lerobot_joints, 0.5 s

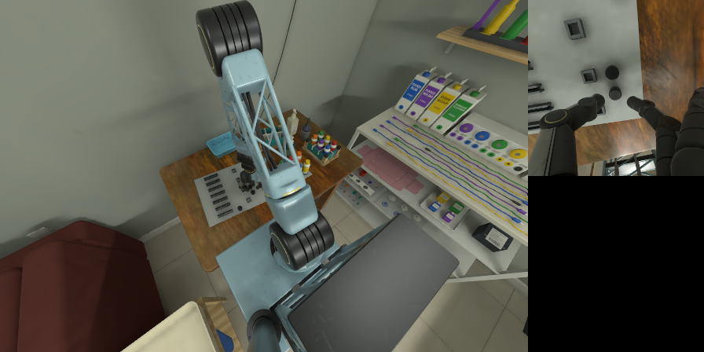R joints 4 41 -6 137 52 4 49, 471 -77 66, -1 -1 -100, -35 -94 1, 37, tips 0 -31 176, 30 123 158, 0 29 178, -30 124 157. Torso joints 568. Camera 0 163 948, 47 -32 -82, -56 -83 0
{"j1.pos": 4.3, "j2.pos": 40.5, "j3.pos": -6.3, "j4.pos": 137.2, "j5.pos": 52.2, "j6.pos": 4.3, "j7.pos": 49.2, "grip.pos": 24, "thumb_x.pos": 0.0, "thumb_y.pos": -31.2, "thumb_z.pos": 175.7, "index_x.pos": 30.3, "index_y.pos": 123.2, "index_z.pos": 158.3, "middle_x.pos": 0.0, "middle_y.pos": 29.1, "middle_z.pos": 178.3, "ring_x.pos": -30.3, "ring_y.pos": 124.3, "ring_z.pos": 157.2, "t1.pos": 568.4}

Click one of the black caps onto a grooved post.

{"j1.pos": 7.8, "j2.pos": 41.6, "j3.pos": -2.6, "j4.pos": 137.4, "j5.pos": 52.5, "j6.pos": 1.9, "j7.pos": 48.2, "grip.pos": 24, "thumb_x.pos": 0.0, "thumb_y.pos": -31.1, "thumb_z.pos": 175.6, "index_x.pos": 30.3, "index_y.pos": 125.9, "index_z.pos": 155.8, "middle_x.pos": 0.0, "middle_y.pos": 28.9, "middle_z.pos": 178.2, "ring_x.pos": -30.3, "ring_y.pos": 124.2, "ring_z.pos": 157.2, "t1.pos": 568.4}
